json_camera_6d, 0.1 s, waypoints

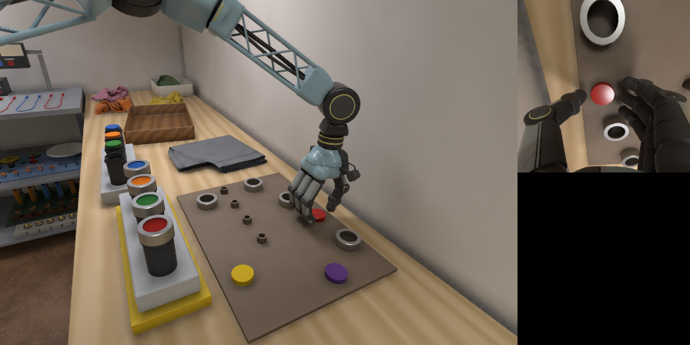R 158 93 770, -6 90 44, -90 14 -41, 60, tips 0 -43 176, 30 40 178, 0 41 178, -30 40 178. Camera 1279, 2 -89 -46
{"arm": {"position": [0.158, 0.093, 0.770], "rotation": [0.425, 0.421, -0.801, -0.903, 0.137, -0.408], "gripper": 0.060, "thumb": [0.000, -0.043, 0.176], "index": [0.030, 0.040, 0.178], "middle": [0.000, 0.041, 0.178], "ring": [-0.030, 0.040, 0.178]}}

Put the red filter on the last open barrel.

{"arm": {"position": [0.158, 0.101, 0.774], "rotation": [0.425, 0.422, -0.801, -0.903, 0.137, -0.407], "gripper": 0.054, "thumb": [0.000, -0.040, 0.176], "index": [0.030, 0.039, 0.178], "middle": [0.000, 0.039, 0.178], "ring": [-0.030, 0.039, 0.178]}}
